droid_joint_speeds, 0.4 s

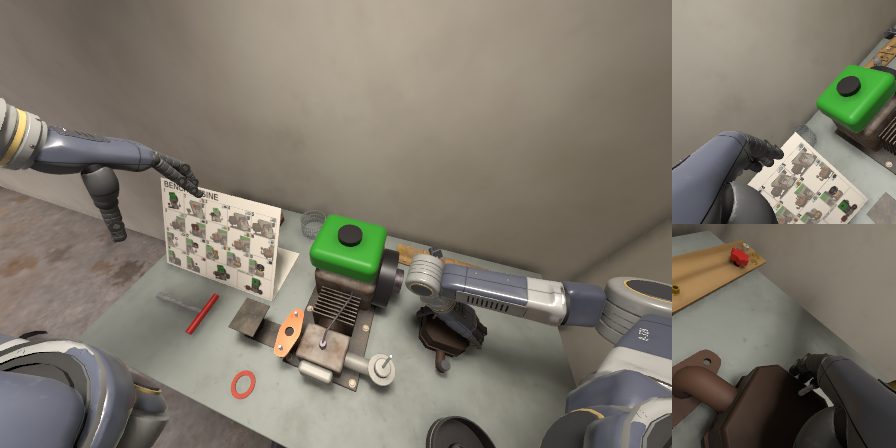R joints 46 72 -115 106 59 -109 173, 348 -269 58, 1 0 -100, -26 -97 0, 96, tips 15 -22 118, 21 115 118, 4 116 119, -12 116 116, -28 113 96. L joints 75 85 -28 110 105 -112 10, 340 298 437, 0 0 -100, -87 49 0, 96, tips 15 12 123, 21 -106 124, 4 -106 125, -13 -107 122, -28 -104 102. Torso joints 554. Base. Head 5 47. Camera 112 7 675, 68 5 -73, 8 -100 0

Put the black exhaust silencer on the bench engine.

[0.00, -0.01, -0.01, -0.01, -0.01, 0.00, 0.00, 0.00, 0.001, 0.030, 0.015, 0.000, -0.030, 0.014, 0.000, -0.030, 0.015, 0.000, -0.030, 0.016, 0.001, -0.030, 0.019, 0.00, 0.00, 0.00, 0.00, 0.00, 0.00, 0.00, 0.00, 0.000, 0.000, 0.000, 0.000, 0.000, 0.000, 0.000, 0.000, 0.000, 0.000, 0.000, 0.000, 0.000, 0.000, 0.000, 0.000, 0.000, 0.000, 0.000, 0.00, 0.00]
